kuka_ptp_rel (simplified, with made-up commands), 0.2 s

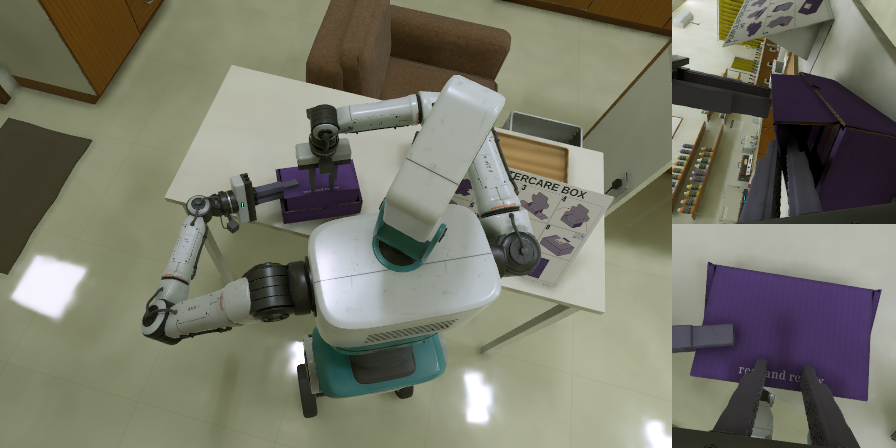R joints 107 -2 -101 85 -71 80 -97, 396 80 139, -1 0 -100, 0 -100 0, 39. L joints 4 54 -17 101 -45 59 -158, 422 155 107, 20 -97 -13, -38 4 -93, 7. Torso joints 390. Base. Camera -212 207 1165, 42 -12 -90, -18 -98 5

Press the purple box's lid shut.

R: PTP_REL {A1 -0.18, A2 0.03, A3 -0.14, A4 -0.23, A5 -0.12, A6 -0.07, A7 -0.26}
L: GRIP(0.0)
